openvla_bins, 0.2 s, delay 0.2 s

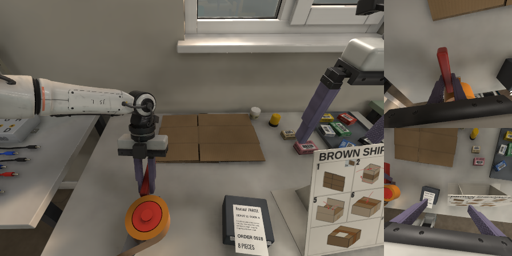R 279 14 337, 0 73 68, 100 0 0, 128. L -137 182 537, -2 95 31, 100 3 -2, 22. Base. Head 0 43. Camera 576, 0 -73 -68

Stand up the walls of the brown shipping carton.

128 128 128 128 128 128 255 118 136 123 128 93 96 0 128 128 128 128 128
